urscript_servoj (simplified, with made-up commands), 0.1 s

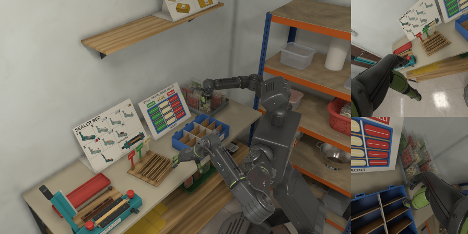R joints 90 50 -85 93 62 -99 99, 540 -319 173, -7 13 -99, 51 -85 -15, 34, tips 15 22 124, 23 72 125, 6 71 125, -10 40 66, -21 39 59. L joints 51 113 -16 131 106 -74 33, 308 360 344, 0 0 -100, -100 0 0, 96, tips 15 12 123, 21 -106 124, 4 -106 125, -13 -107 122, -28 -104 102. Torso joints 402. Base. Camera -142 1234 1361, 40 -69 -60, -88 -48 -4
right: servoj([1.5635, 0.8722, -1.4911, 1.6279, 1.0740, -1.7292, 1.7308])
right: rq_move(165)
right: set_thumb([0.015, 0.022, 0.124])
right: set_index([0.023, 0.072, 0.125])
right: set_middle([0.006, 0.071, 0.125])
right: set_ring([-0.010, 0.040, 0.066])
right: set_little([-0.021, 0.039, 0.059])
left: servoj([0.8850, 1.9696, -0.2865, 2.2944, 1.8509, -1.2975, 0.5806])
left: rq_move(0)
left: set_thumb([0.015, 0.012, 0.123])
left: set_index([0.021, -0.106, 0.124])
left: set_middle([0.004, -0.106, 0.125])
left: set_ring([-0.013, -0.107, 0.122])
left: set_little([-0.028, -0.104, 0.102])
set_torso([0.402])
set_base([0.000, 0.000, 0.0000])

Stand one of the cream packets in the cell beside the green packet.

right: servoj([1.5634, 0.8560, -1.4968, 1.5049, 1.0275, -1.7589, 1.7584])
right: set_index([0.024, 0.072, 0.125])
right: set_middle([0.006, 0.071, 0.126])
right: set_little([-0.021, 0.040, 0.059])
left: servoj([0.8835, 1.9693, -0.2851, 2.2937, 1.8512, -1.2982, 0.5805])
set_base([0.000, 0.000, 0.0001])
